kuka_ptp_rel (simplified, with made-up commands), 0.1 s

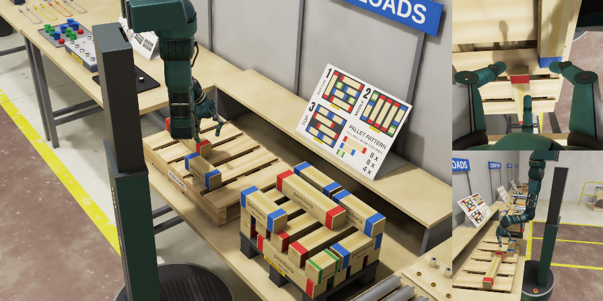R joints -72 4 100 -41 -101 -100, 245 286 246, 0 -1 -100, -96 29 0, 84, tips 0 -50 152, 44 25 153, -43 25 152. Torso joints 788. Base. Camera -315 -1627 1520, 27 78 -56, 95 -33 -1

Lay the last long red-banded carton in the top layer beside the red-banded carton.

PTP_REL {A1 -1.70, A2 2.80, A3 -4.77, A4 0.23, A5 2.63, A6 -0.01}
GRIP(83.7)
